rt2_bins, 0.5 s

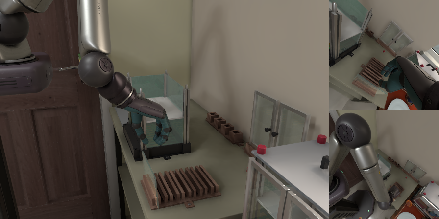R 406 -289 172, 6 1 -100, 100 7 6, 15, tips 15 32 124, 21 62 126, 4 62 125, -13 62 121, -28 64 110. Base. Camera 245 -941 506, 27 90 -35, 96 -29 -1

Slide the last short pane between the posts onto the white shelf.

0 128 126 108 129 129 123 214 128 128 128 128 128 128 128 128 128 128 128 128 128 128 128 128 128 128
